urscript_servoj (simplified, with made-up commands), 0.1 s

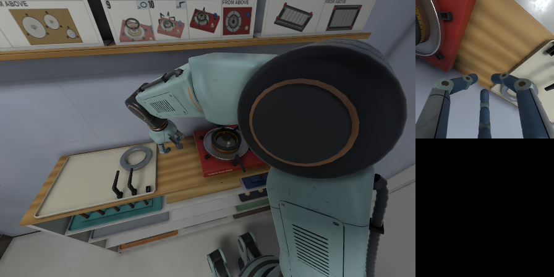R joints -26 11 96 -24 53 -46, 489 166 151, 28 -13 -95, 13 99 -9, 29, tips 0 -23 146, 19 11 146, -20 11 147. Torso joints 151. Base. Head -23 45. Camera 58 179 584, 65 -27 -71, -39 -92 0
servoj([-0.4573, 0.1890, 1.6690, -0.4113, 0.9333, -0.7945])
rq_move(203)
set_thumb([0.000, -0.023, 0.146])
set_index([0.019, 0.011, 0.146])
set_middle([-0.020, 0.011, 0.147])
set_torso([0.151])
set_base([0.000, 0.000, 0.0000])
set_head([-0.3954, 0.7843])

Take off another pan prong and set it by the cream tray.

servoj([-0.3426, 0.1426, 1.7276, -0.4065, 0.8311, -0.8783])
set_index([0.019, 0.012, 0.146])
set_base([0.000, 0.000, -0.0001])
set_head([-0.3935, 0.7838])
